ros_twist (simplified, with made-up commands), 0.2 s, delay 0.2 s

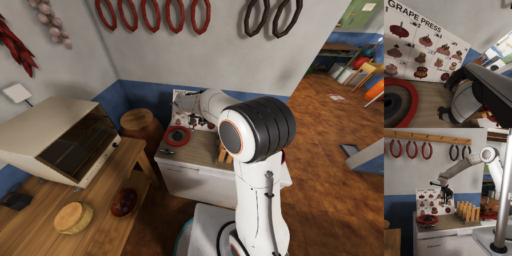R 619 263 1025, -1 -1 -100, 86 -51 -1, 58, tips 22 26 176, 34 106 178, 9 106 178, -14 57 94, -30 56 84. Base. Head 12 46. Camera 20 174 1636, 68 14 -72, 20 -98 0

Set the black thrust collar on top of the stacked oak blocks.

twist: {linear: {x: 0.021, y: 0.238, z: -0.074}, angular: {x: -0.01, y: -0.03, z: 1.23}}
gripper: {position: 0.059}
thumb: {thumb_x: 0.000, thumb_y: 0.000, thumb_z: 0.000}
index: {index_x: 0.000, index_y: 0.000, index_z: 0.000}
middle: {middle_x: 0.000, middle_y: 0.000, middle_z: 0.000}
ring: {ring_x: 0.000, ring_y: 0.000, ring_z: 0.000}
little: {little_x: 0.000, little_y: 0.000, little_z: 0.000}
cmd_vel: {linear: {x: 0.000, y: 0.000}, angular: {z: 0.00}}
head: {pan: 0.00, tilt: 0.00}
